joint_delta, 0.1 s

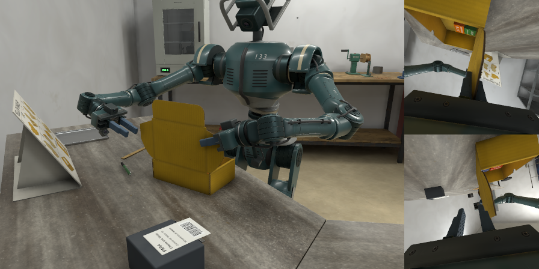R joints 63 33 -47 53 125 -84 99, 592 -163 167, 0 94 -33, -100 0 1, 30. L joints 59 38 -53 73 128 -70 107, 549 100 167, -2 -94 -34, 100 -1 -1, 3. Torso joints 451. Base. Camera 1287 605 466, -78 -55 -30, -57 82 -1

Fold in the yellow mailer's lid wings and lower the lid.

L500500500500500499500497 B500500500
